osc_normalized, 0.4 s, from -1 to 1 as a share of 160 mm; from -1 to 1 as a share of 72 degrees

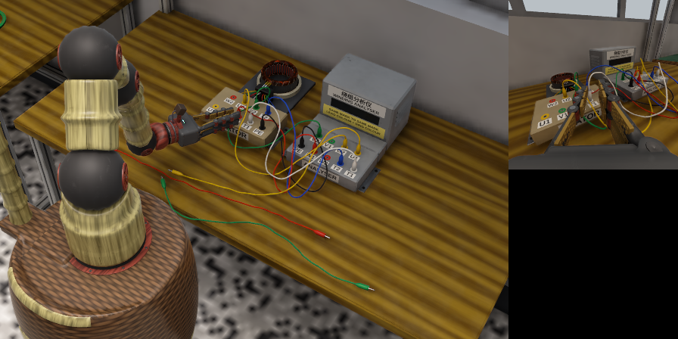R 679 143 121, 89 -45 -11, -46 -89 -2, 23. Base. Camera -552 -735 1511, 57 37 -73, 55 -84 1

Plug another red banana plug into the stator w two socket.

[-0.328, 0.256, 0.255, 0.151, 0.151, -0.229, 0.57, 0.000, 0.000, 0.000]
